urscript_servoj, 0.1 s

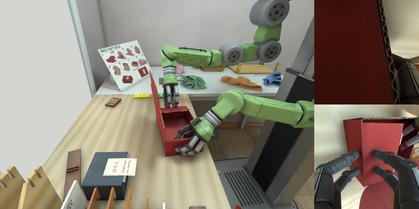R joints 4 -14 86 25 77 -120 -51, 523 -85 866, 3 59 -81, -5 81 59, 24, tips 18 -21 146, 18 19 145, -18 23 146, -18 -21 146. L joints -18 -43 64 76 -4 -67 -45, 532 136 809, 71 11 -70, -9 99 7, 4, tips 18 12 144, 18 -9 142, -18 -8 145, -18 12 144. Torso joints 661. Base. Camera 662 552 1258, -9 -85 -51, -99 12 -1
servoj([0.0778, -0.2473, 1.5071, 0.4381, 1.3419, -2.0861, -0.8972]) # right
rq_move(206) # right
set_thumb([0.018, -0.021, 0.146]) # right
set_index([0.018, 0.019, 0.145]) # right
set_middle([-0.018, 0.023, 0.146]) # right
set_ring([-0.018, -0.021, 0.146]) # right
servoj([-0.3142, -0.7426, 1.1119, 1.3345, -0.0782, -1.1710, -0.7855]) # left
rq_move(246) # left
set_thumb([0.018, 0.012, 0.144]) # left
set_index([0.018, -0.009, 0.142]) # left
set_middle([-0.018, -0.008, 0.145]) # left
set_ring([-0.018, 0.012, 0.144]) # left
set_torso([0.661])
set_base([0.000, 0.000, 0.0000])

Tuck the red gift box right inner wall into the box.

servoj([-0.0404, -0.3765, 1.5558, 0.6046, 1.0494, -1.9690, -0.8547]) # right
rq_move(198) # right
set_thumb([0.019, -0.021, 0.146]) # right
set_index([0.018, 0.024, 0.147]) # right
set_middle([-0.018, 0.022, 0.147]) # right
servoj([-0.3118, -0.7388, 1.1040, 1.3249, -0.0764, -1.1649, -0.7906]) # left
rq_move(255) # left
set_thumb([0.019, 0.003, 0.141]) # left
set_index([0.019, 0.000, 0.138]) # left
set_middle([-0.017, 0.007, 0.139]) # left
set_ring([-0.017, -0.008, 0.135]) # left
set_base([0.000, 0.000, 0.0004])
